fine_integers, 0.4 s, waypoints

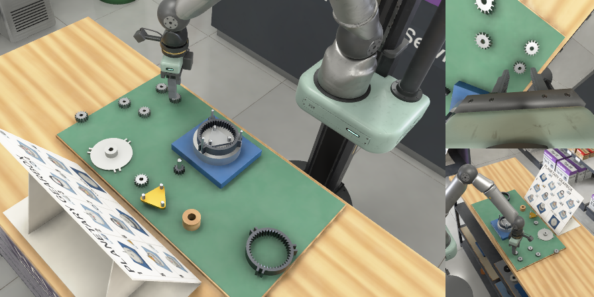R 420 -294 60, 0 0 -100, -82 -57 0, 46. Camera 1027 360 866, -51 -40 -76, -68 73 8
42014,-29395,6003,27830,-14525,-19,4581

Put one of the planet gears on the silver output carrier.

41950,-29271,3389,27822,-14531,-1,4581
